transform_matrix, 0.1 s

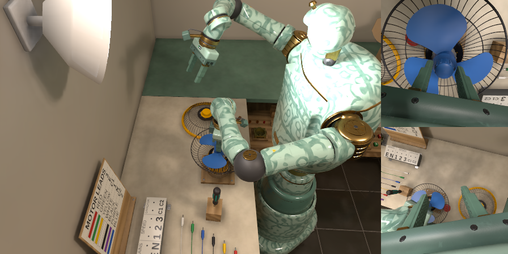R 483 -102 1275, 40 15 -91, 34 -94 0, 60. L 388 13 994, 0 0 -100, 35 94 0, 42. Base. Camera 552 761 1964, -4 -66 -75, -100 8 -2
right matrix: 0.851 0.343 0.398 0.483 0.310 -0.940 0.145 -0.102 0.424 0.000 -0.906 1.275; gripper: 0.060
left matrix: -0.938 0.347 -0.003 0.388 0.347 0.938 0.004 0.013 0.004 0.003 -1.000 0.994; gripper: 0.042
base: 0.000 0.000 0.000

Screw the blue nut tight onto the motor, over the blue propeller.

right matrix: 0.851 0.342 0.398 0.483 0.310 -0.940 0.145 -0.102 0.424 0.000 -0.906 1.275
left matrix: -0.993 -0.117 -0.001 0.387 -0.117 0.993 0.002 0.012 0.000 0.002 -1.000 0.994
